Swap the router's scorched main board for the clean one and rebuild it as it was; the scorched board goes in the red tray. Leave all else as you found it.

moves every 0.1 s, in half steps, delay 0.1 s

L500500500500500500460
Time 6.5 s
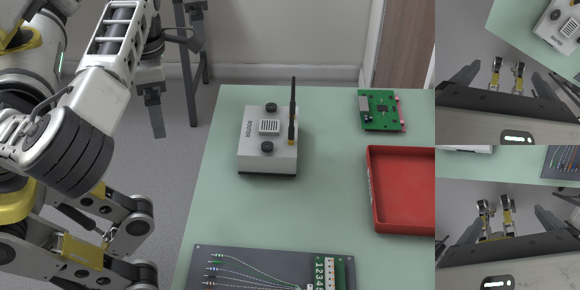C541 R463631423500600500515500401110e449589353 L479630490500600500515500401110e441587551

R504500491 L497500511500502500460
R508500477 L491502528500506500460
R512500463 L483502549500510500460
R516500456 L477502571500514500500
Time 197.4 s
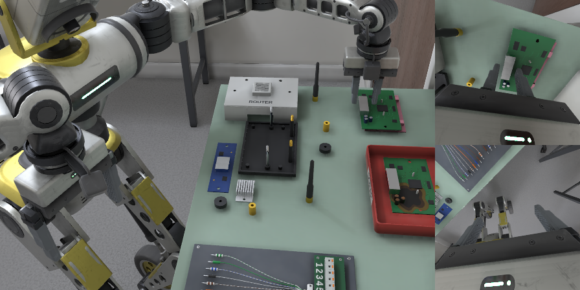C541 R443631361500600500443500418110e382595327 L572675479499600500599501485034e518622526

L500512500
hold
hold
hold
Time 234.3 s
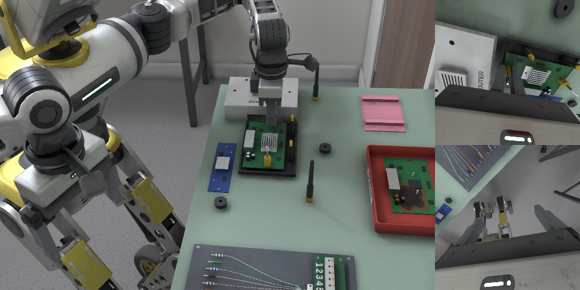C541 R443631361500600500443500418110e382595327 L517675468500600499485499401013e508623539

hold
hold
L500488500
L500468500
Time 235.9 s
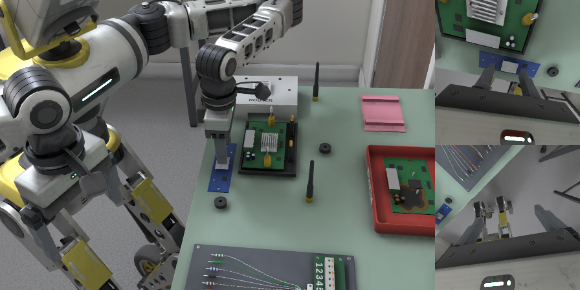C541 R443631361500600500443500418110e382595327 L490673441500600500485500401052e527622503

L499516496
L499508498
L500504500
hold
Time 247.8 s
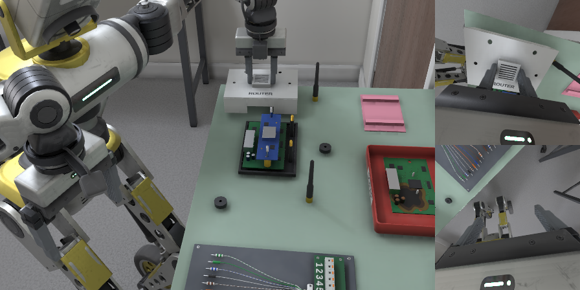C541 R443631361500600500443500418110e382595327 L514663493500600500599500487044e481621557

L500416473500528500500
L501434448502556499500
L504466426502578499500
L504492413500592500500
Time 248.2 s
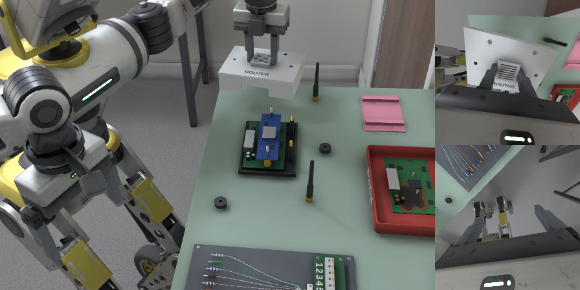C541 R443631361500600500443500418110e382595327 L514646485501600500591500458043e494620551

L503502410500598500500e577488430
L503504410500598500500e570484426
L501502410500596500500
L500502415498592501500
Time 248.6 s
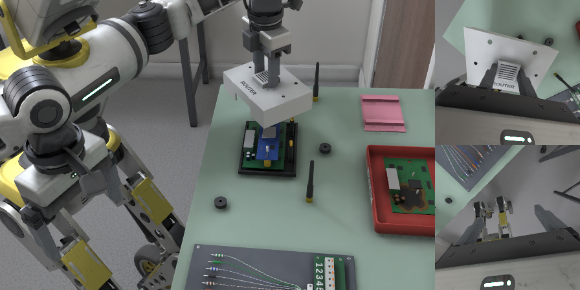C541 R443631361500600500443500418110e382595327 L515647466500600501538500408043e511617535

L501508433498574501500
L503512451500552500500
L500512473500530500500
L501512489500514500500
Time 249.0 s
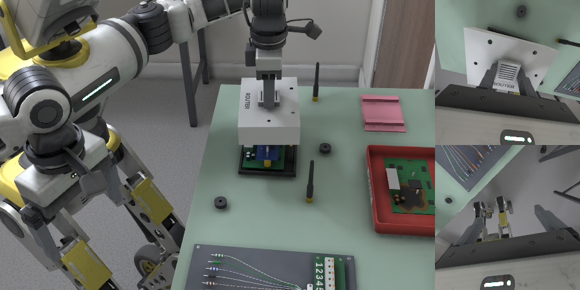C541 R443631361500600500443500418110e382595327 L515649452500600500488500401043e521617520

L499510498
L500506500
hold
hold
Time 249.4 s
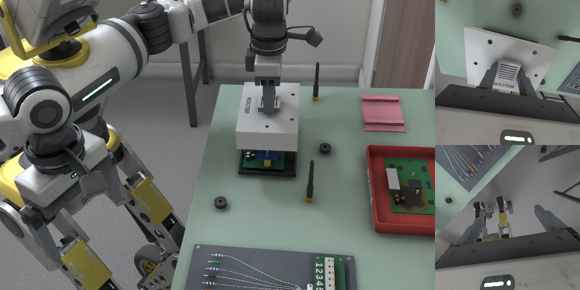C541 R443631361500600500443500418110e382595327 L515651451500600500485500401043e521618519

hold
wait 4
L500510500498500501500
L500524500
L500532500
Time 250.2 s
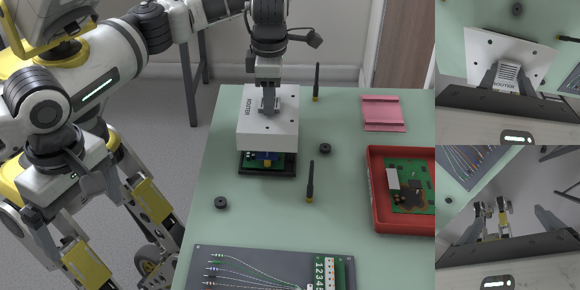C541 R443631361500600500443500418110e382595327 L515652451500600499485499401043e521618520

L500536500
L500536500
L500534500
L500526500
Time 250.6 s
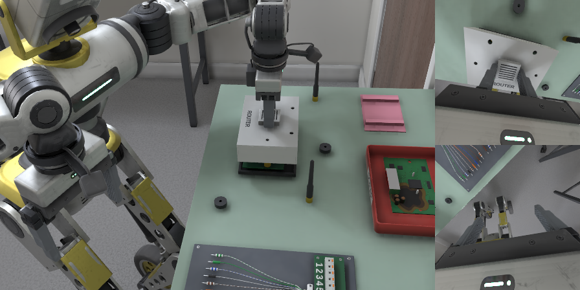C541 R443631361500600500443500418110e382595327 L515661451500600500485500401043e520622522

L500518500
L500514500
L500512500
L500510500
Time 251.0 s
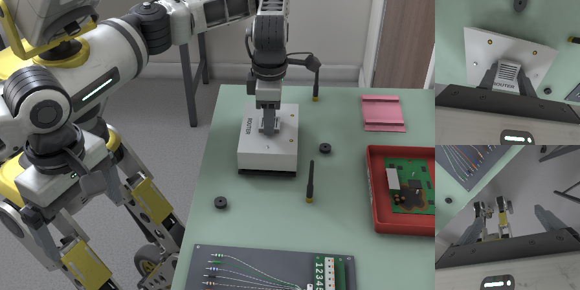C541 R443631361500600500443500418110e382595327 L515665451500600500485500401043e520623522

L500510500
hold
hold
L500502500500500500515
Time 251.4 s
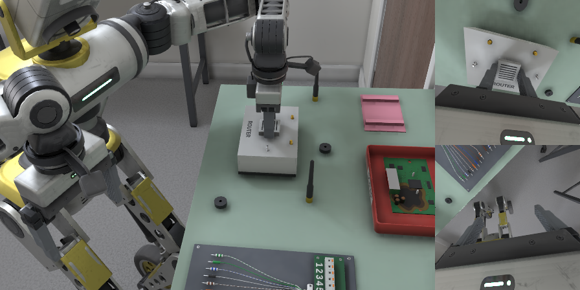C541 R443631361500600500443500418110e382595327 L515666451500600500485500401043e520624522

hold
hold
hold
L500496500
Re500500500 L500478500e500486500
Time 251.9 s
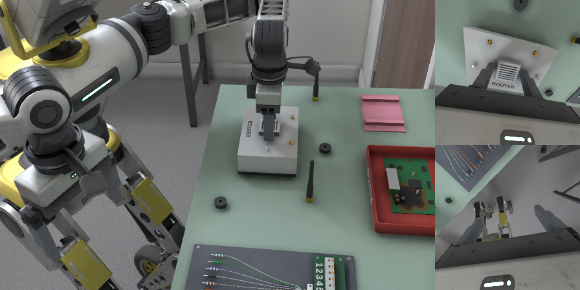C541 R443631361500600500443500418110e382595327 L515666451500600500485500401058e520624522

L506460500500490500500
L530460495500458500500
L552472493500426500500
L564490492500408500500
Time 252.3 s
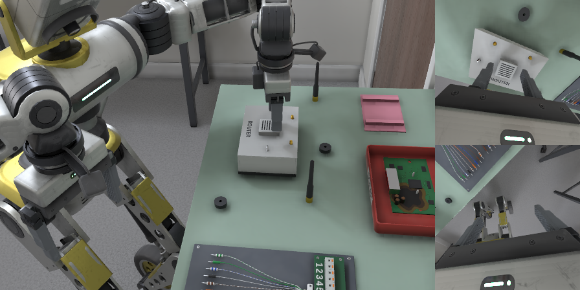C541 R443631361500600500443500418110e382595327 L521659450500600500516500401058e521621521

L568504491500400500500
L570512490500398500500
L568516491500398500500e506500484
L560520493500398500500e506498486
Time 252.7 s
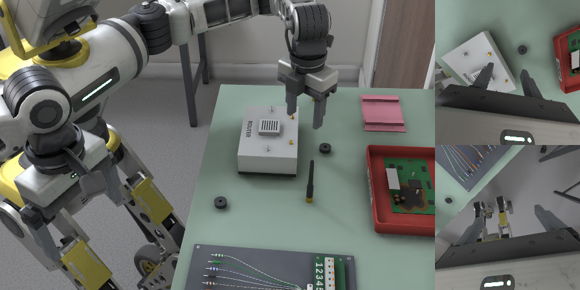C541 R443631361500600500443500418110e382595327 L536661448499600500580500440058e522621517

L553526495501398498500
L534542496501400498500
L518552497500406500500
L506546498498424501500
